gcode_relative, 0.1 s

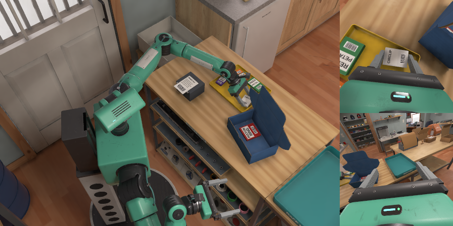R 416 -400 1204, 98 8 -18, 9 -100 1, 110. L 723 225 890, 45 -47 -76, -72 -69 0, 67. Base. Camera 171 -842 2404, 7 58 -81, 98 -19 -5

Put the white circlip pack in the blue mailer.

T2 G91 G1 X-10.8 Y-2.7 Z16.5 A0.3 B0.3 C2.5 S56.6
